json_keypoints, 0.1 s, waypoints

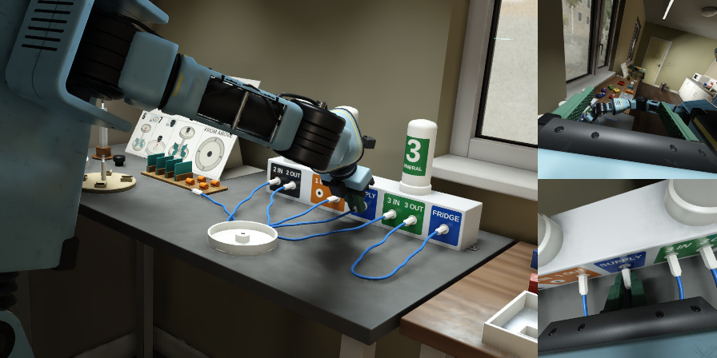R 685 -346 47, 59 -7 -81, -14 -99 -2, 13. L 430 50 579, 7 -99 -7, -100 -8 3, 110. Camera -562 -910 467, 81 52 -26, 56 -83 6
{"right": {"points": [614.8, -338.1, 143.6, 687.6, -329.9, 47.1, 683.0, -362.4, 46.5]}, "left": {"points": [420.9, 169.2, 587.1, 365.1, 44.8, 580.7, 494.7, 54.8, 577.2]}}

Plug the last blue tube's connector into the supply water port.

{"right": {"points": [624.6, -339.4, 142.6, 698.9, -338.0, 47.9, 696.1, -357.8, 47.5]}, "left": {"points": [422.9, 169.1, 586.6, 367.3, 44.7, 580.2, 496.8, 54.9, 576.3]}}
